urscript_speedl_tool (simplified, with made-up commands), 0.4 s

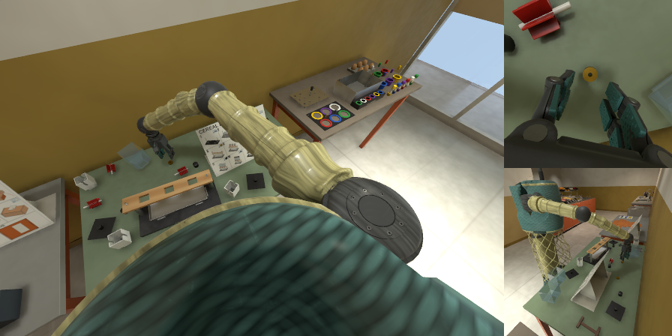R -522 821 627, 0 100 -2, -100 0 6, 51. Base. Head -34 57. Camera 1637, 0 84 54, 100 0 0

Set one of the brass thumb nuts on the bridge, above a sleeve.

speedl(in_tool([0.023, 0.002, 0.044, 0.00, 0.00, 0.00]), a=5)
rq_move(138)
set_base([0.000, 0.000, 0.000])
set_head([0.00, 0.00])
